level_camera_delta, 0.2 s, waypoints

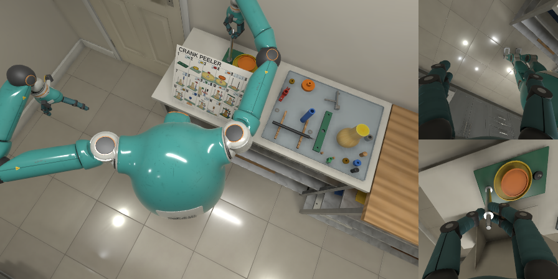R 116 905 823, -1 100 0, 79 1 -61, 4, tips 0 -13 145, 12 7 146, -12 8 146. L -579 854 398, 0 100 0, 100 0 9, 126, tips 0 75 145, 12 -74 147, -12 -74 147. Base. Camera 1131, 0 95 30, 100 0 0

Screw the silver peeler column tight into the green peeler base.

R500499500500501500496t500501500i500499500m500499500 L500500500 B500500500
